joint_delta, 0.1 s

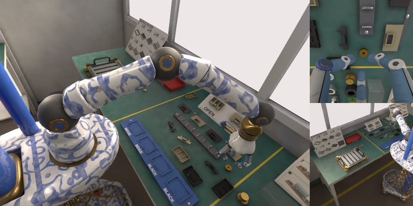R joints 13 62 -38 64 36 65 -20, 572 -315 77, 1 -1 -100, 87 -50 1, 31, tips 0 -23 146, 21 11 146, -20 12 147. Torso joints 592. Base. Camera 80 -443 677, 44 61 -66, 84 -54 6

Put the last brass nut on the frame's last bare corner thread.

R502507503496502496500501t500500500i500500500m500500500 B500500500
